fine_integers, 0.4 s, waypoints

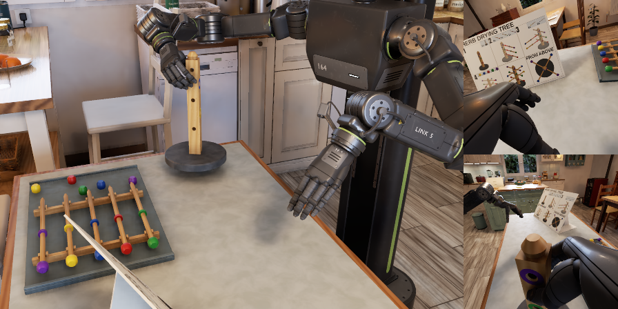R 488 -186 269, -49 46 -74, 69 73 0, 26, tips 10 20 105, 19 58 105, 4 59 106, -11 60 102, -24 53 92. L 542 302 162, 12 -32 -94, -94 -35 0, 81, tips 13 10 103, 18 -89 104, 3 -90 105, -11 -90 102, -24 -88 86. Base. Camera 1090 822 611, -53 -73 -44, -81 59 0
48785,-18616,26897,-9021,-22669,-3412,2606,1016,2012,10457,1856,5812,10547,358,5944,10567,-1107,6026,10244,-2361,5329,9214,54187,30195,16193,23892,-16641,4219,8060,1266,1031,10331,1772,-8901,10426,334,-8950,10526,-1053,-9012,10209,-2364,-8788,8574,0,0,0

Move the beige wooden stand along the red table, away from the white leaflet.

50029,-15378,27820,-9743,-22409,-3708,1112,1660,5529,8952,1734,3814,9827,406,4758,10137,-1033,5342,10063,-2359,5324,9216,54126,30226,16197,23885,-16641,4229,8060,1266,1029,10332,1772,-8900,10427,334,-8949,10526,-1053,-9012,10209,-2364,-8787,8574,-4,4,0
